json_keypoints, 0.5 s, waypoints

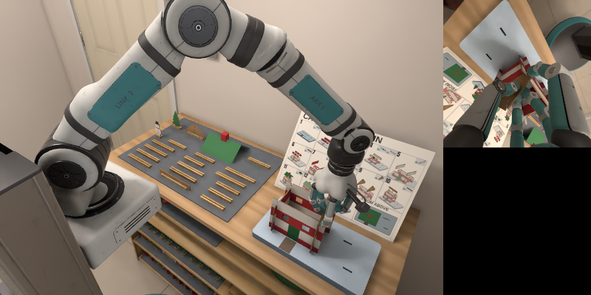R 437 -438 977, 1 3 -100, 7 100 3, 1, tips 0 -6 145, 41 -13 147, 6 8 145, -6 8 145, -41 -13 147. Base. Camera -161 -499 1577, 67 45 -59, 55 -84 -1
{"arm": {"points": [435.8, -440.9, 1096.6, 436.0, -448.2, 976.3, 437.5, -426.9, 976.9], "thumb": [0.0, -6.1, 145.0], "index": [40.7, -13.3, 146.6], "middle": [6.3, 7.9, 145.4], "ring": [-6.2, 7.8, 145.3], "little": [-40.7, -13.3, 146.6]}, "base": [0.0, 0.0, 0.000]}

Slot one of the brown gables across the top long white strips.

{"arm": {"points": [436.0, -440.8, 1092.7, 436.0, -452.9, 972.3, 438.1, -422.0, 973.2], "thumb": [0.0, -14.1, 145.0], "index": [40.4, -13.3, 146.5], "middle": [9.3, 13.0, 145.4], "ring": [-9.2, 12.8, 145.3], "little": [-40.4, -13.3, 146.5]}, "base": [-0.2, 0.0, 0.000]}
